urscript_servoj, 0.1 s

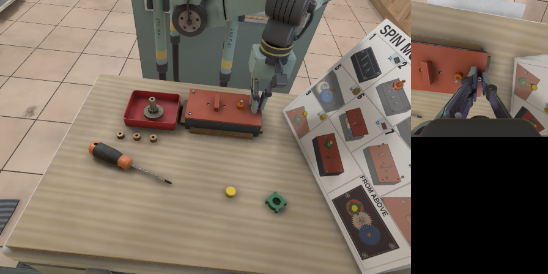R joints -98 105 68 117 66 102 -35, 542 232 80, 0 0 -100, -19 98 0, 8. Torso joints 563. Base. Camera 1032 135 516, -63 -3 -78, -14 99 7
servoj([-1.7161, 1.8343, 1.1849, 2.0411, 1.1542, 1.7741, -0.6160])
rq_move(238)
set_torso([0.563])
set_base([0.000, 0.000, 0.0000])

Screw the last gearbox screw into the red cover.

servoj([-1.7189, 1.8343, 1.1879, 2.0311, 1.1553, 1.7762, -0.0694])
rq_move(255)
